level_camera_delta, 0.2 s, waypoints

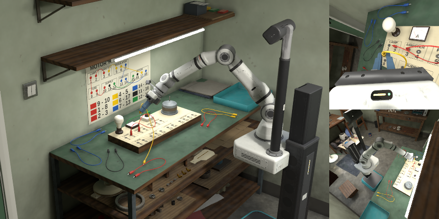R -121 1131 2568, -65 72 -25, 25 51 82, 12. Base. Camera 1337, 0 40 92, 100 -1 0

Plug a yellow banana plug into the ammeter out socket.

R509507550537472507488
